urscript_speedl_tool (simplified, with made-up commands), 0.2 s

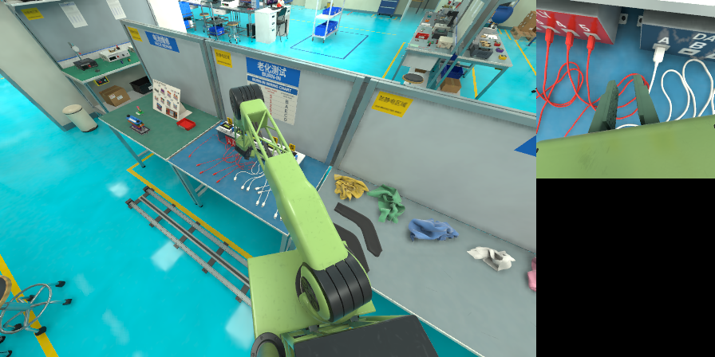R -142 1011 1007, 8 85 53, 99 0 -15, 26. Base. Head -10 52. Camera 1088, 0 79 62, 100 0 0

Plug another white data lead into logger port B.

speedl(in_tool([-0.006, -0.066, -0.011, 0.34, 0.10, -0.54]), a=5)
rq_move(192)
set_base([0.000, 0.000, 0.00])
set_head([0.00, 0.00])
